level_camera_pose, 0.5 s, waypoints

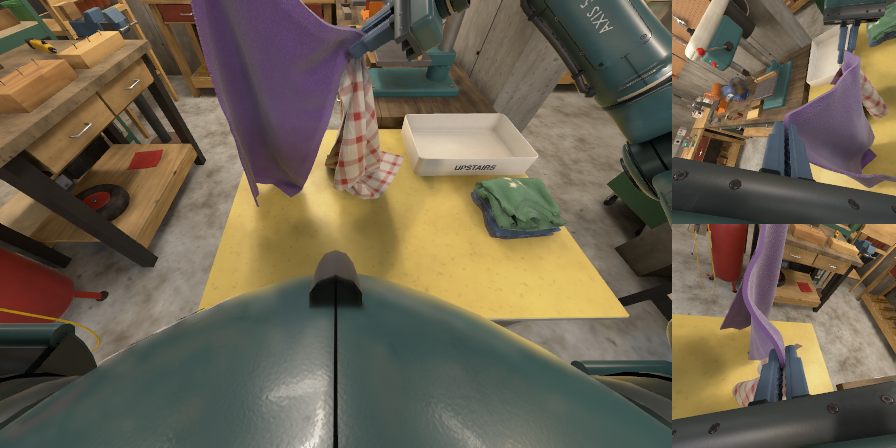R 35 129 444, -76 56 34, 1 -50 86, 6. L -185 -23 440, 64 47 61, 1 79 -62, 3. Base. Head 0 54. Camera 1324, 0 81 58, 100 0 0
R509532361424556534501450586006 L454494360564547561501579438003 B500500500 E500500

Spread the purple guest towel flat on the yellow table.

R510517366442559556500432573000 L444498366563547562501579438000
